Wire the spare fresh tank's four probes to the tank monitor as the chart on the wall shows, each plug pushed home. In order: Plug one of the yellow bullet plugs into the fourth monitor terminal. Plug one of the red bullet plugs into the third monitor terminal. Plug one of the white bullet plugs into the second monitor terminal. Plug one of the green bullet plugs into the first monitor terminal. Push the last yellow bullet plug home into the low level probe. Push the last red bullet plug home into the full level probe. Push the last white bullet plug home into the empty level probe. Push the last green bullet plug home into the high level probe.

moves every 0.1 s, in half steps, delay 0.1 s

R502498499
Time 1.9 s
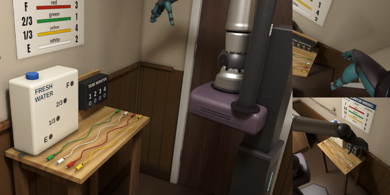C521 R522539611500600500421500562096t515488623i521606624m504606625r487607622l472604602e584471519

Rm500498500
Ri498500500m500481499r500489501l500498501
Ri496500500m500456485r500458494l502476507
Ri495500500m502444462r502436467l506446496
Rm502457456r503448447l507438468
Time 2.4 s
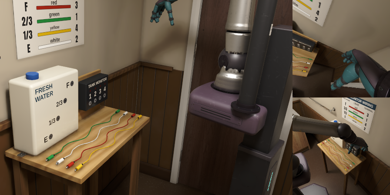C521 R522539611500600500421500562081t515488623i518606624m504563610r488564615l474579609e584471519

Ri498500500m502481468r502475456l504461454
Rl502488462
Rm500499494
R502500501m500500495r500501495l501500494
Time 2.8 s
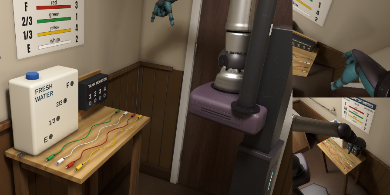C521 R522539611500600500421500562072t515488623i516605624m506543578r490539571l479539562e584471519

R502502501l500500498
R497510503499502502500
R493524509499504502500
R485542515499508504500
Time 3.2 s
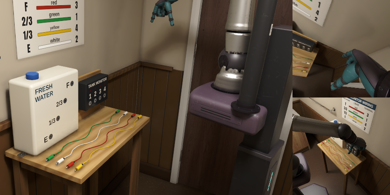C521 R522539612500600500422500562072t515488623i516605624m506544574r490540567l478539560e584471519

R479564521499510504500
R476584526498514506500
R473604530498518508500
R473620528497522510500
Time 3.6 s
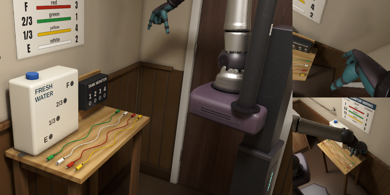C521 R517553616496600499427498568072t515488623i516605624m506544574r490540567l478539560e579472527

R471636521497526510500e469518572
R468646510497530512500
R463652492494536515500
R452650470493540519500
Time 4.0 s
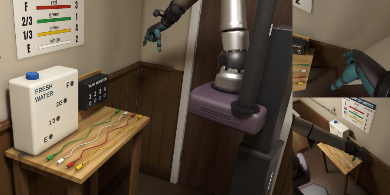C521 R512574619491600497438496578072t515488623i516605624m506544574r490540567l478539560e575474536

R444646447490544522500
R444640426487548523500e454542574
R453632410485552525500e451546571
R466622399485554525500
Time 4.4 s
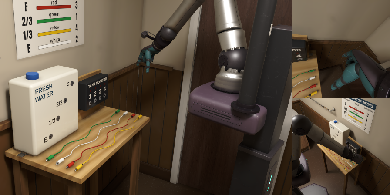C521 R502600610477597494461496592072t515488623i516605624m506544574r490540567l478539560e568480549

R483610391488554521500
R502598390489552518500e446558557
R519584391492550514500e447560554
R533570397495546511500e452560551
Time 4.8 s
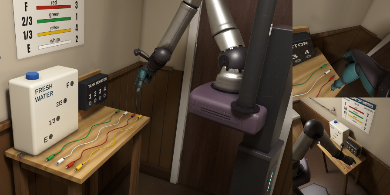C521 R499620589463593497496502600072t515488623i516605624m506544574r490540567l478539560e556492562

R542554402498542508500e453560543
R550542412500538506500e456558537
R552528421503532505500e460554530
R550518433503528503500e466550526
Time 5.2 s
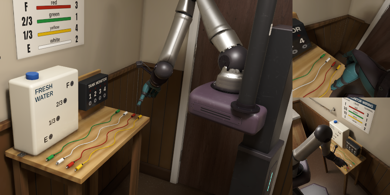C521 R507628574459591506519503598072t515488623i516605624m506544574r490540567l478539560e548502569

R547510445503522503500e471542521
R540504455503518503500e477536516
R533500466504512501500e482530513
R523498477504510501500
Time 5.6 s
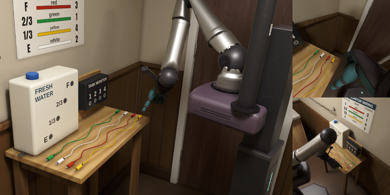C521 R513630566458590512530501595072t515488623i516605624m506544574r490540567l478539560e545507571

R516498488
R508500494
hold
hold
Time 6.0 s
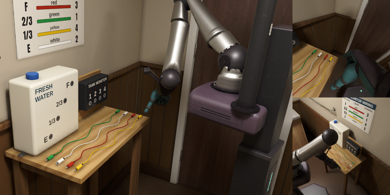C521 R516630564459590515533500594072t515488623i516605624m506544574r490540567l478539560e542510572

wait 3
R502498501
R504498499
hold
hold
R502498501
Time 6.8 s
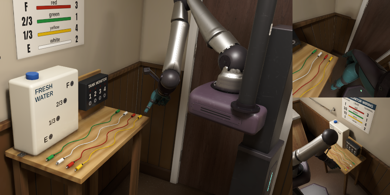C521 R516630564459590514533500594072t515488623i516605624m506544574r490540567l478539560e543510572

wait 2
B506503500
B518509500
B533516500
B543521500
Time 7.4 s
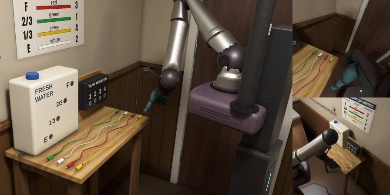C521 R512629565458590515533500594072t515488623i516605624m506544574r490540567l478539560e536510574

B546523500
B540520500
B528514501
B512506501
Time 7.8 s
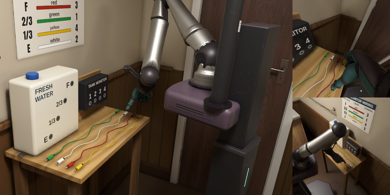C521 R491630569459590514533500594072t515488623i516605624m506544574r490540567l478539560e517510578

hold
hold
hold
hold
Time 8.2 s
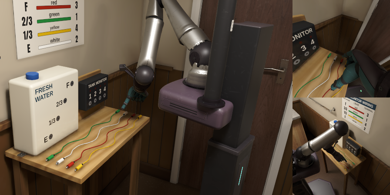C521 R491629569458590515533500595072t515488623i516605624m506544574r490540567l478539560e517510578

hold
hold
hold
R504500501500512500500t500505501i499495501
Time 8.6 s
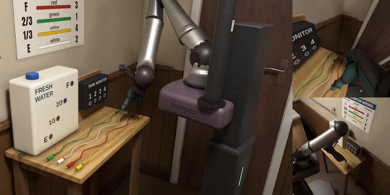C521 R490630569459590514533500595072t515488623i516605624m506544574r490540567l478539560e517510578

R505502504500524500500t500512501i499489501
R509506507500536500500t500512501i500487501
R512506508500544500500t500511499i500494500
R514508510500548500500t500505500i500494499
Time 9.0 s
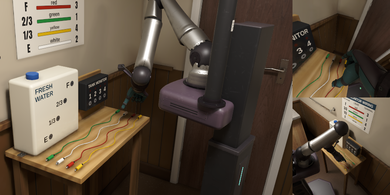C521 R491630570461590520546500589054t515499624i515593625m506544574r490540567l478539560e515512578

R517506513500548500500t500503500i500497501
R519508514500548500500t500509501i500489500m500500499r500500498l501500499
R520508516500548500500t498501499i500499499m501500500r500500499l501500500e501522517
R520510518500548500500
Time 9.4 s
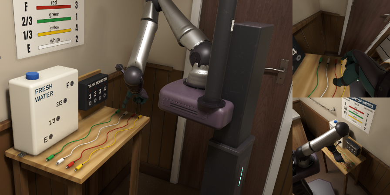C521 R493631573469590530569500572043t515507624i515586625m506544574r490540566l479539559e514514579

R522510519500548500500
R522512519500548500500t501498500
R522512519500548500500m499500500
R522512519500548500500
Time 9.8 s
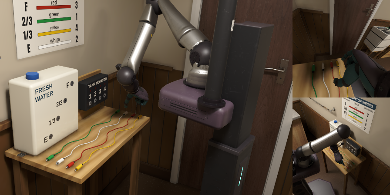C521 R497633576478590538587500550047t514504623i515589624m507544574r490540566l479539560e515518582

R523512521500548500500
R521512521500548500500
R521514521500548500500
R520516518500548500500e518526526
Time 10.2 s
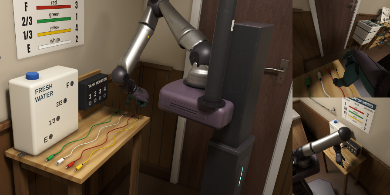C521 R501636580490590543597500523048t515504624i515589624m506544574r490540566l479539560e517521586

R518518516500548500500
R516520515499548502500
R515520515500548500500
R511522512500548500500
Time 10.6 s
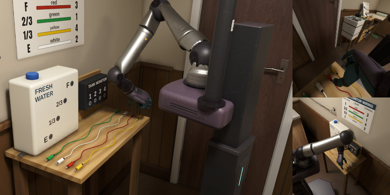C521 R504639583502590544600500494048t515504624i515589624m506544574r490540566l479539560e520526590

R510522509500546500500
R507522506500544500500
R505520504500538500500
R503514503500526500500
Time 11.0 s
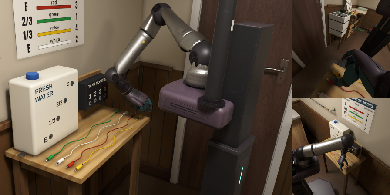C521 R506643585515590541594500467048t515504624i515589624m506544574r490540566l479539560e521531593

R502506501
hold
hold
R507516496
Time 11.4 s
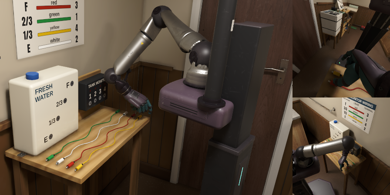C521 R506644585518590540591499459048t515504624i515589624m506544574r490540566l479539560e521532593

R512532493501500502500
R517542492501502502500
R519538493
R514530494
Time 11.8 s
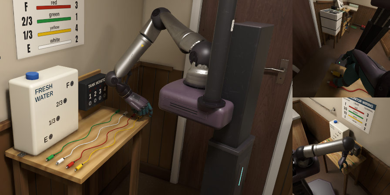C521 R508649584518590540591501459048t515504624i515589624m506544574r490540566l479539560e521535594

R510522494
R514512494e505512505
R526504489
R535502485t499501500
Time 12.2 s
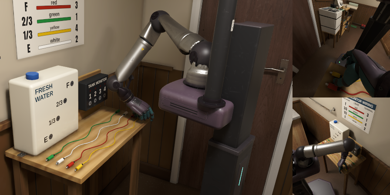C521 R510653583517590541591501459049t516502624i515589624m506544574r490540566l479539560e521537595

R538500484
R526490489t497503499
R509476498
R479464515
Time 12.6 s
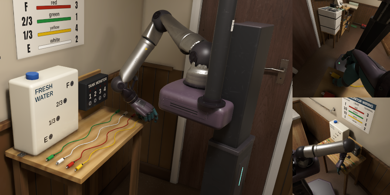C521 R515652581517590541591501459047t515504623i515589624m506544574r490540566l479539560e523535595

R456460529t501500500
R459470526
hold
R493494502
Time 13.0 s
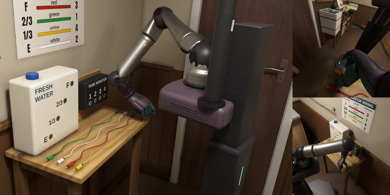C521 R510647584517590540591501459047t515505623i515589624m506544574r490540566l479539560e523533594

hold
hold
R502512501500506500500t500501498i500497495
R502526501500510500500t501508492i501488484
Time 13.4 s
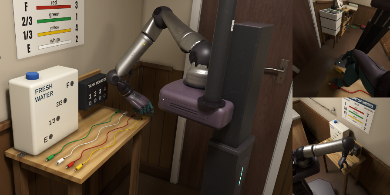C521 R508646585518590540591501459047t515505623i515589624m506544574r490540566l479539560e522533594

R502534501500512500500t501512484
R502534501500512500500t501512486i501490489
R502530499500512500500t500509491i501491497
R502528501500514500500t501509497i502488499
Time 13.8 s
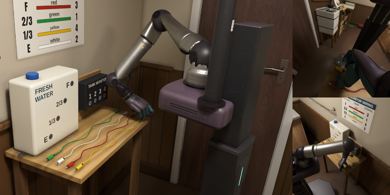C521 R509652585521590539588500452027t516517608i516575608m506544574r490540566l479539560e522538595

R502524501498514499500t501512499i501489500
R500520500500512500500t501509500i501495500
R502514501500508500500i500496500
R500510500t500503500i500499500
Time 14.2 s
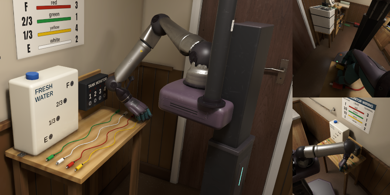C521 R509656585524590537584500446010t517529607i518564608m506543574r490540566l479539560e521542596

R502506501t500500498i501492497m500500499r500500499l500500499
R501504498t500499500i500499500m501500500r500500501l499500500
Rt500504498i501494498r500500499l500500499
Rt501515494i502488494m500500498r500500497l500500498
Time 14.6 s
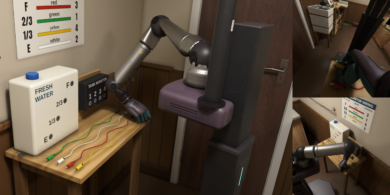C521 R509657585524590537583500445007t518530606i518560607m506543574r490540566l478539559e521543596

Rt501518492i503485491m500500497l501501497
R502500501t500498502i499505502m499500501r500500501l500500501
Rt500496502i499506502r500500502
Ri498507503l500500502
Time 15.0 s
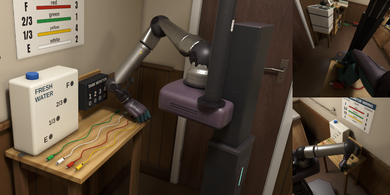C521 R509657585524590537583500445002t518535605i519559606m506543573r490540564l479539558e521543596

Rt500496502i499505502r500500501l501500501
Rt500503501i500497501
hold
Ri500495500
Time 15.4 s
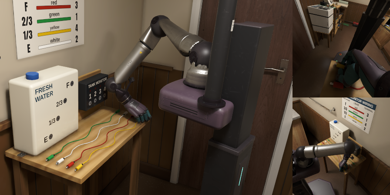C521 R509657585524590537583500445005t518533607i518562608m506543574r490540566l479539560e521542596

Rt499503500i500495500
R502500501499498502500t500505497i501494497m500500499l500500499
R500488500499488502500t501516490i503484490m500500497r500500497l500500498
R498476499498476499500t503525481i506477481l500500497
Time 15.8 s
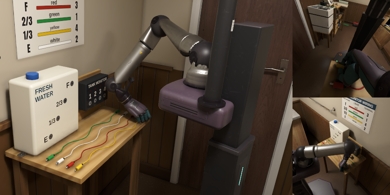C521 R509657585524590537584500445000t518535606i518559608m506543574r490540566l479539559e521542596

R497460497498466499500t503524483i505477482m500500497r500500497
R492454498498460499500t503521486i504479486m500500497r500500497l501501497e494460486
R488452499498456499500t502516490i503483490m500500497r500500497e490460483
R484456498498454499500t501511493i502487493m500500497l501501498e490462483
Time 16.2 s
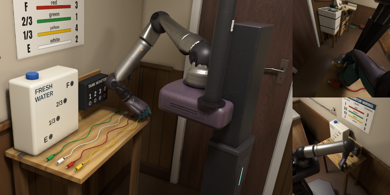C521 R507651585516590539593500463000t518537605i518558607m506543570r490540562l479540556e520535594

R478458498498454499500t501511494m500500497r500500497l500500498
R476460497500454500500m501500497l500500498
R471462498500454500500
R470464498500454500500t505512493i494490494m500500497r500501498l500501498
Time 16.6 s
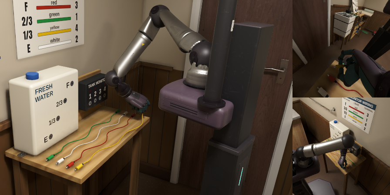C521 R503644585505591542599499490000t515537606i527555607m506543566r490540559l479540553e518529590

R467468499498456499500
R467470499498456499500
R465472500498454499500t506513492i496489493m500501499r500501499l500501499
R465474500498454499500
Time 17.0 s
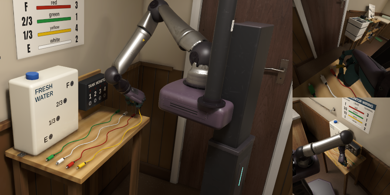C521 R497638585494591540599499517000t516536606i525556607m506543563r490541557l478541552e516523586

R462476502498454499500
R462478502498454499500i502489494m500501500r499501499
R462480502498454499500e501482490
R462482502498454499500
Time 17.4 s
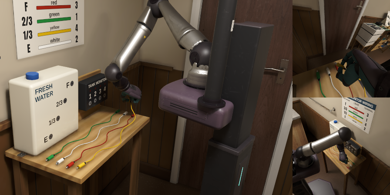C521 R490635585485592537592499540000t521536606i518557608m506544563r490542556l478542551e516520584

R464486502500456500500t500513493r500501500
R463488504500456500500
R465492505498456499500
R465494507498454501500
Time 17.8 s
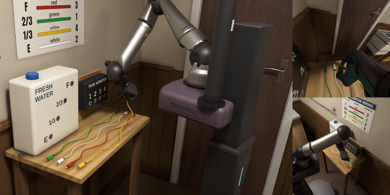C521 R482632585476592530576499565000t520536605i518557608m506545563r490543556l478542551e516516582

R469496508498454501500
R473500509498454501500
R477502508498458499500
R481504507498466499500
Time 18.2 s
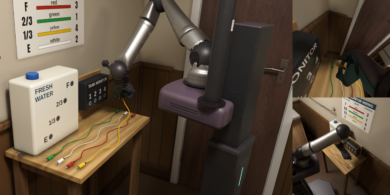C521 R476632586468593521555500583000t520536605i518557608m506545563r490543556l478542551e518513582

R488502505500478500500
hold
hold
Rt500512494i502488493
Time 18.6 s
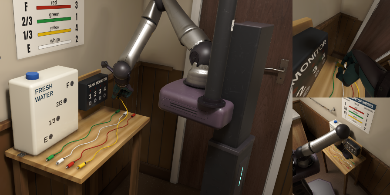C521 R474632587466593517544500590000t520536605i518557608m506545563r490543556l478542551e519513582

hold
R498500499498498499500
R488502505496492493500
R476502512494486486500e503504505
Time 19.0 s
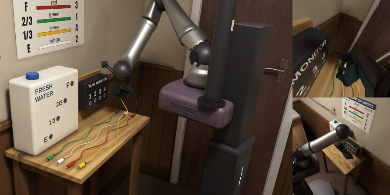C521 R474633587466593516544500590000t520536606i518557608m506545563r490543556l478542551e519513582

R467504515493480481500
R465504515493480481500
R471502513495486488500
R476500510
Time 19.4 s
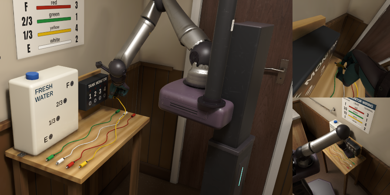C521 R468634589475596509534500594000t520536606i518557608m506545563r490543556l478542551e519514582

R481498509
R483498508
R488498507
hold
